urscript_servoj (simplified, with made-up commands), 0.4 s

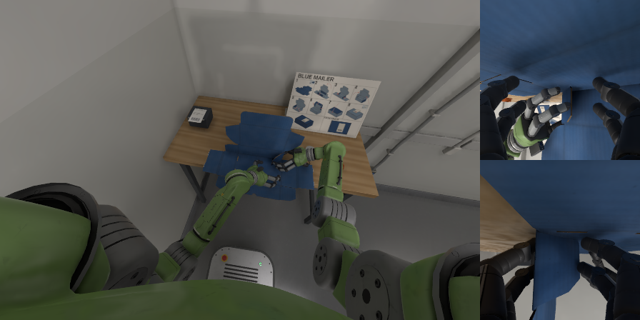R joints 15 17 30 40 97 -119 -150, 582 -113 900, 8 84 -53, -100 7 -5, 48, tips 18 -31 147, 18 33 144, -18 30 146, -18 -31 146. L joints -28 -19 26 100 28 -67 -84, 497 -67 905, 61 -49 -63, 63 78 0, 90, tips 20 48 147, 18 -59 147, -18 -54 147, -18 54 147. Torso joints 743. Base. Head 8 56. Camera 95 10 1579, 56 8 -83, 14 -99 0
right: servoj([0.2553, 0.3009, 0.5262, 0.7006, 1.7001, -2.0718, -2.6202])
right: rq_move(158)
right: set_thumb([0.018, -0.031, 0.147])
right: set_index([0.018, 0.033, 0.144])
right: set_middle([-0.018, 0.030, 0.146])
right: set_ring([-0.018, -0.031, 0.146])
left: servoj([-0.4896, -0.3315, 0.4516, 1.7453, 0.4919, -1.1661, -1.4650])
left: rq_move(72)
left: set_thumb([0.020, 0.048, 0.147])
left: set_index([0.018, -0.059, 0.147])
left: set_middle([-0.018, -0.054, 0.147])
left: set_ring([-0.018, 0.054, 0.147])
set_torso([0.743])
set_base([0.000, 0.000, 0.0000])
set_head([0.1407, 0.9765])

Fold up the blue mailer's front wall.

right: servoj([0.2529, 0.3095, 0.4824, 0.6990, 1.6616, -2.0289, -2.6954])
right: rq_move(187)
right: set_thumb([0.018, -0.029, 0.146])
right: set_index([0.018, 0.029, 0.146])
right: set_middle([-0.018, 0.032, 0.146])
right: set_ring([-0.018, -0.031, 0.147])
left: servoj([-0.5941, -0.3969, 0.5787, 1.8427, 0.4973, -1.5640, -1.5518])
left: rq_move(102)
left: set_thumb([0.018, 0.041, 0.147])
left: set_index([0.018, -0.049, 0.147])
left: set_middle([-0.018, -0.046, 0.147])
left: set_ring([-0.018, 0.045, 0.147])
set_torso([0.742])
set_base([0.000, 0.000, -0.0003])
